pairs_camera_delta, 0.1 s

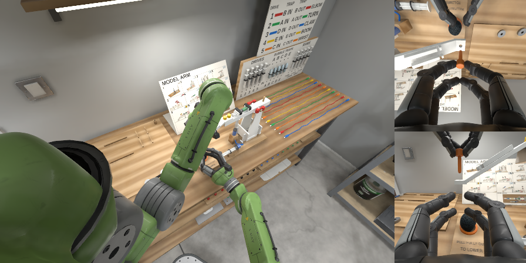R 34 100 759, -60 -65 46, 80 -46 39, 15, tips 18 -16 146, 18 15 146, -18 16 146, -18 -16 146. L -4 -13 708, -21 33 92, -85 40 -33, 11, tips 18 13 147, 18 -14 147, -18 -7 144, -18 6 144. Base. Head 29 49. Camera 758, 0 -66 -75

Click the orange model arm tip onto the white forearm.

R: position x=-6 y=-7 z=+3 rotation rx=+0.4 ry=+0.4 rz=-0.3 grip=+1 thumb thumb_x=+0 thumb_y=+0 thumb_z=+0 index index_x=+0 index_y=+0 index_z=+0 middle middle_x=+0 middle_y=+0 middle_z=+0 ring ring_x=+0 ring_y=+0 ring_z=+0 | L: position x=+0 y=+0 z=+0 grip=-11 thumb thumb_x=+0 thumb_y=-6 thumb_z=-3 index index_x=+0 index_y=+10 index_z=-3 middle middle_x=+0 middle_y=+2 middle_z=-1 ring ring_x=+0 ring_y=-2 ring_z=-1 | base forward=+0 left=+0 turn_left=+0.0 | head pan=+0.1 tilt=+0.0
